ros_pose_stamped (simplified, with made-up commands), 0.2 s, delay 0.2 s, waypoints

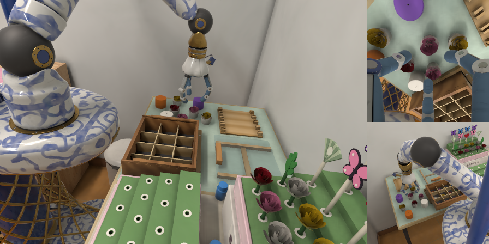R 436 260 891, 0 0 -100, 38 -92 0, 58, tips 0 -37 147, 32 19 146, -32 19 146. Base. Camera 441 -452 1247, -3 83 -55, 99 9 8
pose: {position: {x: 0.4363, y: 0.2598, z: 0.8909}, orientation: {x: -0.981, y: -0.195, z: -0.002, w: 0.001}}
gripper: {position: 0.0578}
thumb: {thumb_x: 0.0000, thumb_y: -0.0370, thumb_z: 0.1467}
index: {index_x: 0.0319, index_y: 0.0187, index_z: 0.1464}
middle: {middle_x: -0.0316, middle_y: 0.0186, middle_z: 0.1463}
base: {forward: 0.0000, left: 0.0000, turn_left: 0.000}

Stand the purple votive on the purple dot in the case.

pose: {position: {x: 0.4542, y: 0.3127, z: 0.8897}, orientation: {x: -0.968, y: -0.252, z: -0.003, w: 0.005}}
gripper: {position: 0.0582}
thumb: {thumb_x: 0.0000, thumb_y: -0.0363, thumb_z: 0.1466}
index: {index_x: 0.0316, index_y: 0.0185, index_z: 0.1462}
middle: {middle_x: -0.0314, middle_y: 0.0185, middle_z: 0.1463}
base: {forward: 0.0001, left: 0.0005, turn_left: 0.000}
